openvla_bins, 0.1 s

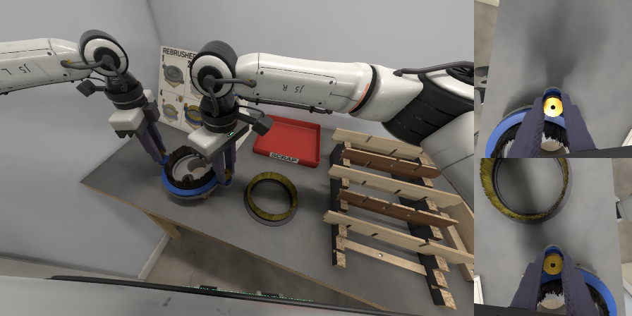R -30 42 425, 0 65 76, -63 59 -51, 25. L -233 -13 473, 0 66 75, -4 -75 66, 25. Base. Head 5 49. Camera 446, 0 -66 -76

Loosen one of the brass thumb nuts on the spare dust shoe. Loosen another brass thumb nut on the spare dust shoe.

128 128 128 128 124 123 72 129 128 128 128 124 123 72 128 128 128 128 128
